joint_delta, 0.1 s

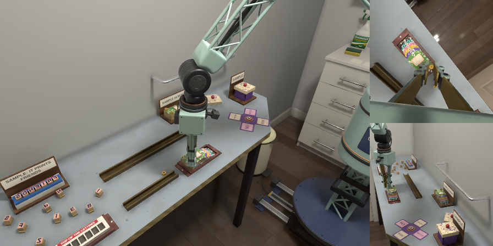R joints 32 54 90 0 36 -163, 760 -463 62, 0 0 -100, 76 65 0, 15. Torso joints 158. Camera 1249 4 726, -56 -58 -59, -72 69 1

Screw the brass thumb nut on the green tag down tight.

R500500500500500530494
